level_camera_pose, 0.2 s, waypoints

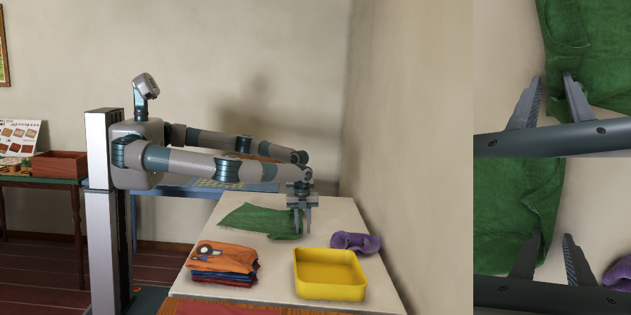R 293 667 1572, 9 99 12, 99 -8 -12, 34. L 315 664 1774, 7 99 -11, -99 8 12, 34. Base. Camera 1472, 0 22 98, 100 -2 0
R573667643509599512599492488034 L579666693507599489401508512034 B500500500

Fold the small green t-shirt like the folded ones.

R577667643518598512598483488034 L583666694515598488402517512034
